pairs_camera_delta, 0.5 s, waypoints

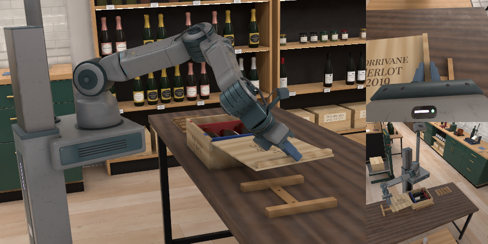R 281 82 1130, 68 61 40, 35 21 -91, 15. Base. Camera 1306, -5 -97 -25

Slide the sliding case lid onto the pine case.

position x=-28 y=-3 z=+10 rotation rx=-0.4 ry=+5.4 rz=+1.6 grip=-15 | base forward=+0 left=+0 turn_left=+0.0
